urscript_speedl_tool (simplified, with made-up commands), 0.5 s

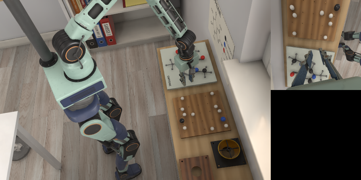R 66 1179 851, 1 100 0, -89 1 -46, 30. Base. Camera 1260, -13 81 57, 99 16 0

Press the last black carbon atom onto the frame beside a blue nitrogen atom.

speedl(in_tool([0.181, 0.151, 0.001, 0.01, -0.01, -0.05]), a=5)
rq_move(199)
set_base([0.000, 0.000, 0.000])
